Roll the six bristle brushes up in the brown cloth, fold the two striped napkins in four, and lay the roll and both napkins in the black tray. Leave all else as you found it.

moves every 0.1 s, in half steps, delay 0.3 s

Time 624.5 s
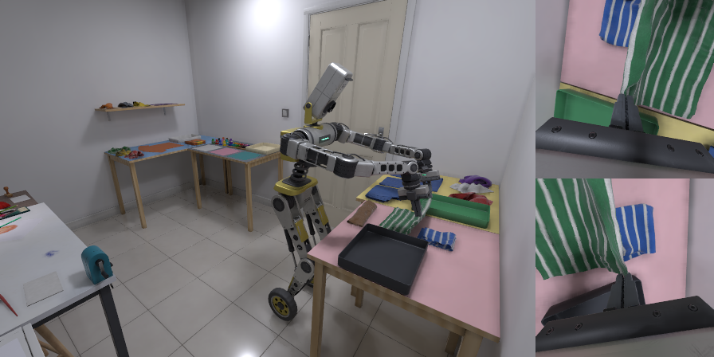C520 R663637502526594478572465440002e577578497 L702637548511591461428534560002e671589638

R478506522497500496500 L480504519497500496500
R479506520497500496500 L480506519497502496500
R479508520497500496500 L482510520497502496500
R482512520497500498500 L483510518497500496500
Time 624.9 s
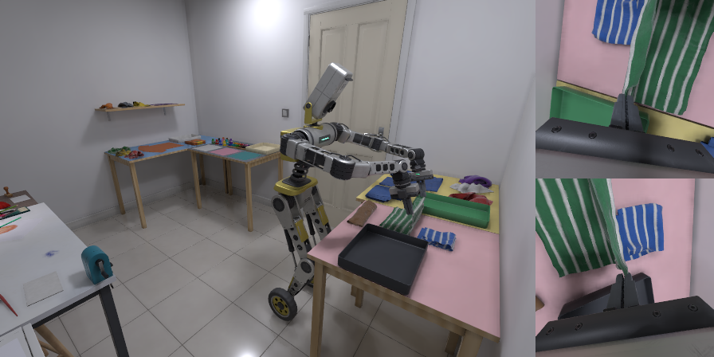C520 R657638508528593476571463440002e574579495 L698638553513591460429537560002e670589645

R482512520497502498500 L483512518497500496500
R482512520497502496500 L483514518497502496500
R480516519497500496500 L480516519496502495500
R479518520496500495500 L480518519496502495500
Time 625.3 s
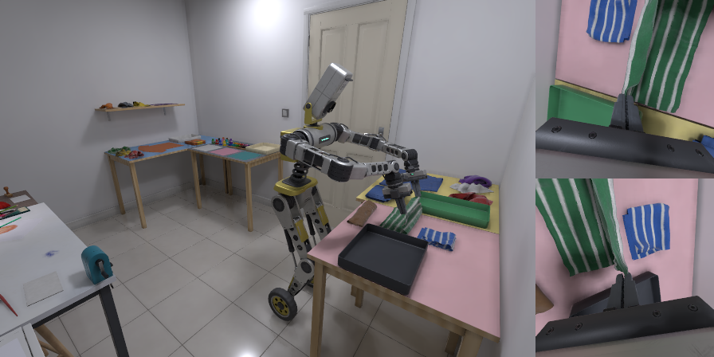C520 R653640512531592474570460441002e572581493 L694640557516589458430540559002e669590651

R481520521497500494500e495506497 L482520520496500495500
R482522520496500495500 L483520518496500495500
R484522516496500495500 L484522516496500495500
R484522516496500495500 L487524515497500494500
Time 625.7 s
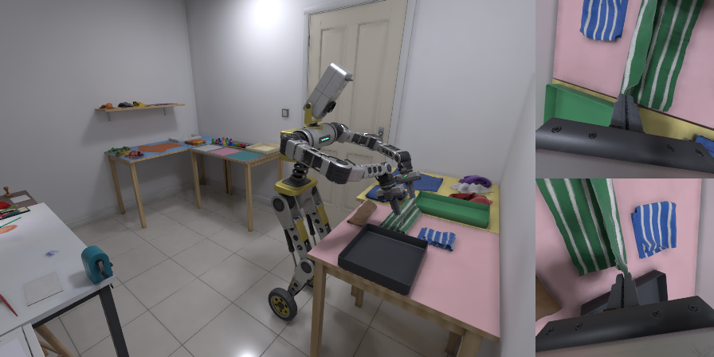C520 R648644517534590472568456441002e570583493 L690643561518587455433544559002e667590658

R485524514496500495500 L488526514
R487526515497500496500 L489526512497502496500
R488526514498502495500 L489524512496502495500
R489526512497502494500 L490526510496500495500
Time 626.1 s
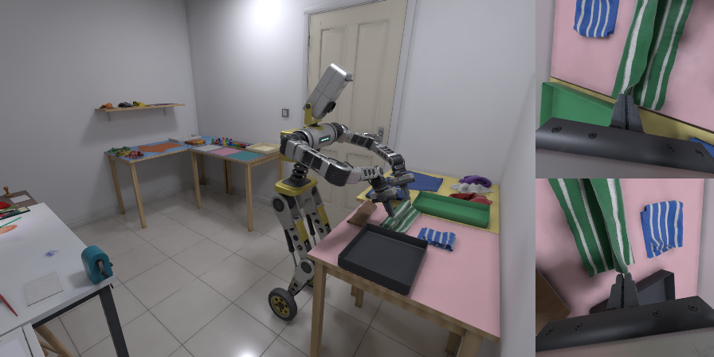C520 R645649520537587469566452442002e570586493 L686649565522585453434549558002e665591662

R491526508496500495500 L492526509497500494500
R492524509497500498500 L492524509496500495500
R492522509497500496500 L492522509497500496500
R493522508497500496500 L493522508499500497500
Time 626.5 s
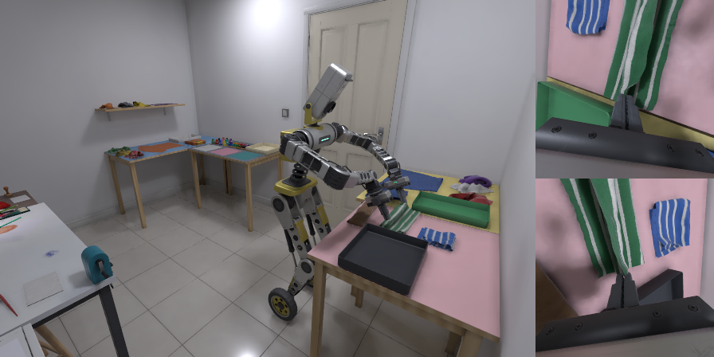C520 R642654523540585466563448443002e569590494 L684654567524583450436552557002e663593665

R493522505 L495522504
R495522504498500499500 L495522504498500499500
R496520503497500496500 L496520503497500496500
R497512501
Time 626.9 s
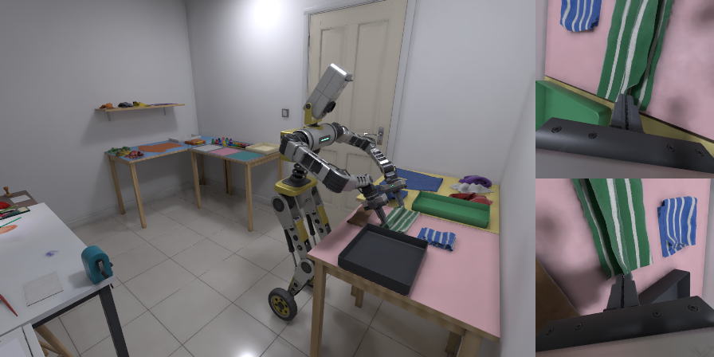C520 R640660525542584465562445444002e569593495 L682659569526582449438555556002e662595666

L500502500
R500500500 L500500500
hold
R500498500 L500498500
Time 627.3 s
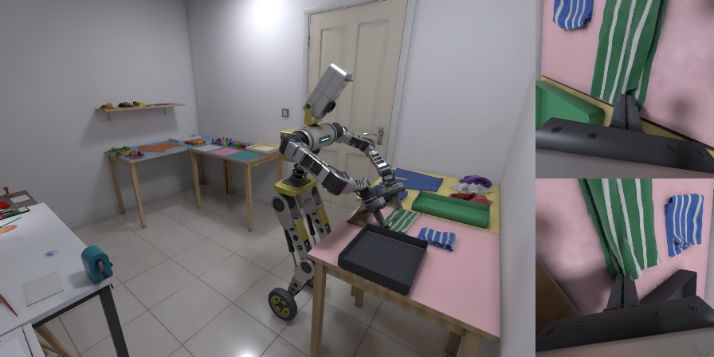C520 R640663525543583464561444444002e568595496 L682663569527581448439556555002e661596667

R501490498499500502500 L500490500
R500480496501500503500 L503480499501500503500
R502476497 L503478499
R503476495502500501500 L502478497502500501500
R503478495503500504500 L502476497503500502500
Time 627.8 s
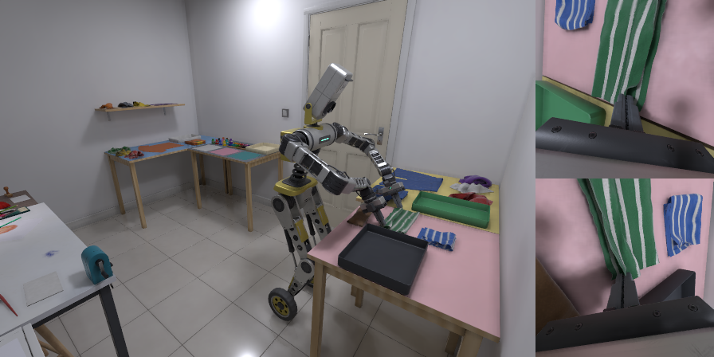C520 R640661525542583464562445444002e569593495 L682660569527581448438556556002e662595667

R507476492 L503474495503500504500
R510476490503500504500 L507476492503500504500
R511476488504500505500 L512476491503500504500
R515474486504500505500 L517474486504500505500
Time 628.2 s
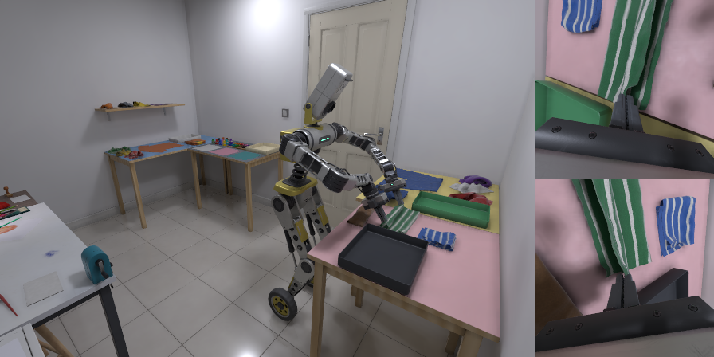C520 R641655524541585466563447443002e569590494 L682655569525583450437553556002e663593666

R518472485503500504500 L519472483504500505500
R520474484503500504500 L520474484504500505500
R520476484504500505500 L522476485503500504500
R520478484504500505500 L521478482503500504500
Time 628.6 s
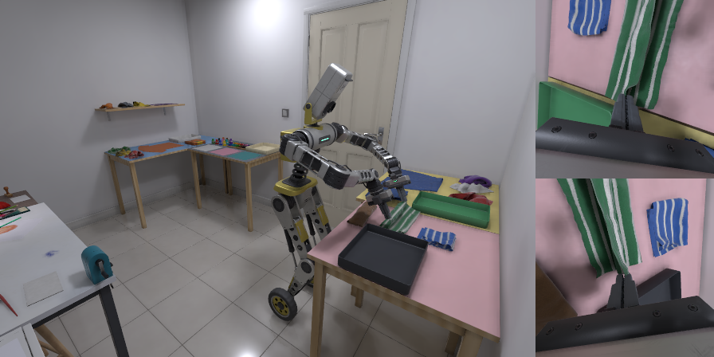C520 R644650521538587468565450442002e569586493 L685649566522585452435550558002e665592663

R521478482503500504500 L521480482504500505500
R520480484503500504500 L521480482504500505500
R520480484504500505500 L520480484504500505500
R521482482504500505500 L520482484504500505500
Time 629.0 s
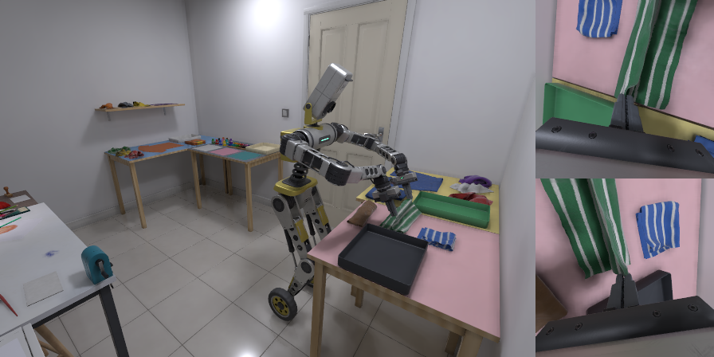C520 R648645517535589471566454441002e571583493 L690644562519587454434546559002e667591658

R521486482504500505500 L521486482
R521488482503500504500 L521490482503500502500e509492473
R521490482 L521490482503500502500
R521492482502500501500 L521490482503500504500
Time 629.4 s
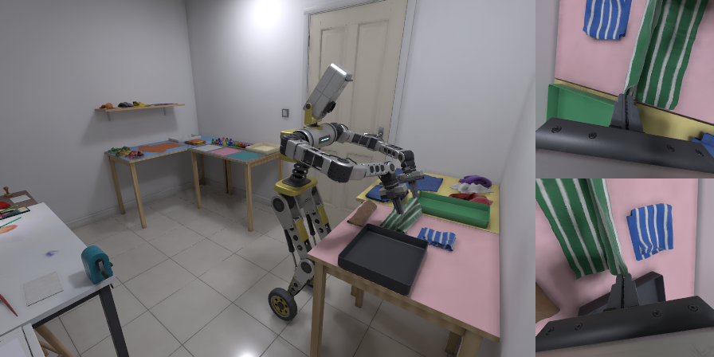C520 R653641513531591474568459439002e573581494 L695641558516589457432542561002e669590652

R522492481503500504500 L521492482
R521492482 L524494481502500501500
R520494484 L521496482502500501500
R511498488502500501500 L512496491
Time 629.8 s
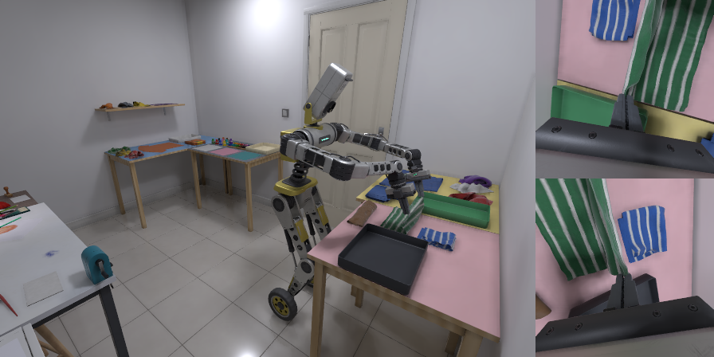C520 R658639509530592475569461438002e575579496 L700639554514590458431539561002e670589646

L504498497
hold
hold
hold
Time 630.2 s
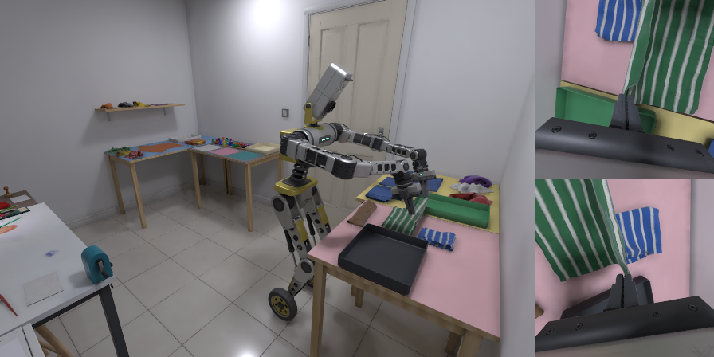C520 R661638507529593476569462438002e577579497 L703638552514590459431538562002e671589642

hold
hold
hold
hold
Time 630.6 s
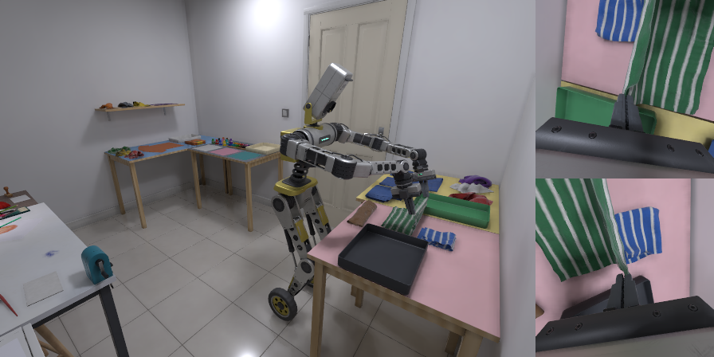C520 R661638507529593476569462438002e577579497 L703638552514590459431538562002e671589642

hold
hold
R498502503498498499500 L491502508500498500500
R495506504497496498500 L481504517498496499500
R493508508495494497500 L478508519497496498500
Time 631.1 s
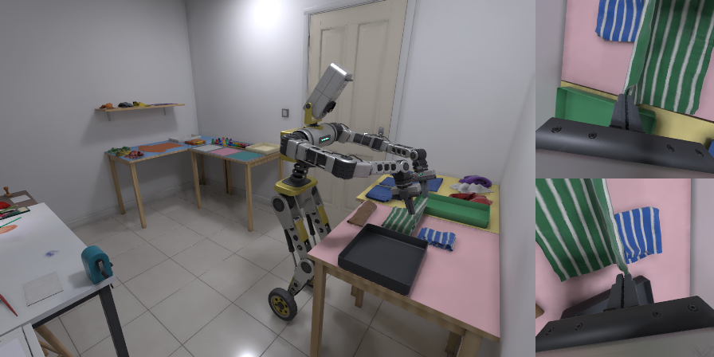C520 R661638507529593476569462438002e577579497 L702638552514590459431538562002e671589642

R490512510 L476512519496496500500
R485518514497498498500 L478518519497498498500
R480522516496498495500 L478522519496500495500
R479524518494500494500 L477526517496500495500
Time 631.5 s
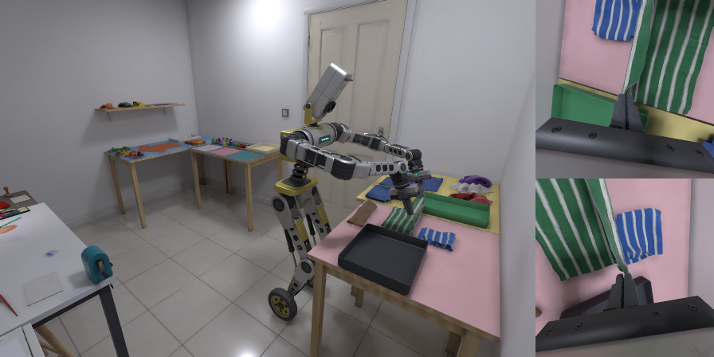C520 R659640509531591474570459441002e576580496 L698640556516589457430540559002e670590649

R478526519496500495500 L477528517496500495500
R479528518496500495500 L479526518496500495500
R480524516496500495500 L481524517496500495500
R481524517496500495500 L482524515496500495500
